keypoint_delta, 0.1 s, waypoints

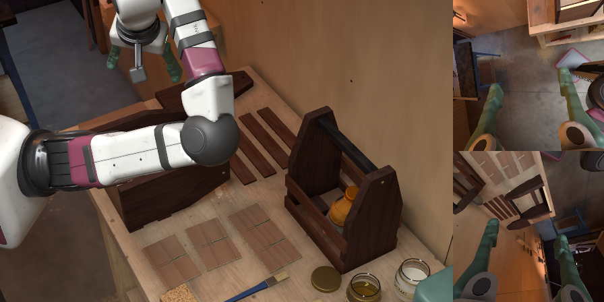R -169 701 973, -6 92 40, -97 -15 18, 100. L -719 699 1147, 22 90 37, 61 17 -77, 100. Camera 2111, -2 68 73, 100 4 0

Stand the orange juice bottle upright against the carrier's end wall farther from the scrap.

R500500500461494507539506493
